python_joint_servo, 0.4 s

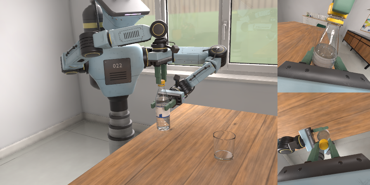R joints 113 -15 -89 55 -69 98 -150, 421 144 1031, 0 1 -100, 66 -75 0, 31. L joints 93 68 -120 133 131 23 -55, 433 131 920, 66 -73 -14, -74 -67 -1, 56. Torso joints 172. Camera 1469 -148 1295, -94 17 -28, 20 98 -6
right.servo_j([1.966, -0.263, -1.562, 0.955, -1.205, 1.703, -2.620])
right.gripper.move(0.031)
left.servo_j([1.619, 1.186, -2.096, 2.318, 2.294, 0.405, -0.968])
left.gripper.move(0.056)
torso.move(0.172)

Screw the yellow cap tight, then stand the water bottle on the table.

right.servo_j([1.966, -0.263, -1.562, 0.956, -1.205, 1.703, -2.620])
right.gripper.move(0.023)
left.servo_j([1.623, 1.187, -2.097, 2.320, 2.300, 0.405, -0.973])
left.gripper.move(0.051)
